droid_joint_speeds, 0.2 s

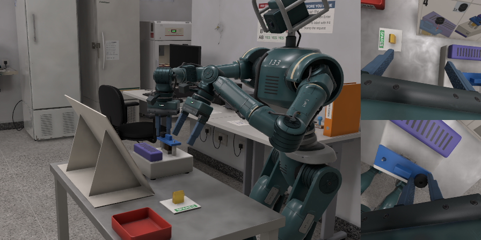R joints 84 12 -81 75 -99 96 3, 512 -17 131, 1 -1 -100, 86 -50 1, 27. L joints 59 42 -48 117 -131 105 62, 497 204 175, 47 6 -88, 14 -99 1, 110. Torso joints 426. Base. Camera 820 1393 503, -25 -94 -22, -97 25 1

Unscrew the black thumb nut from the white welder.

[-0.02, -0.01, 0.03, -0.01, -0.03, 0.03, -0.83, 0.82, 0.00, 0.00, 0.00, 0.00, 0.00, 0.00, 0.00, 0.00, -0.001, 0.000, 0.000, 0.00]
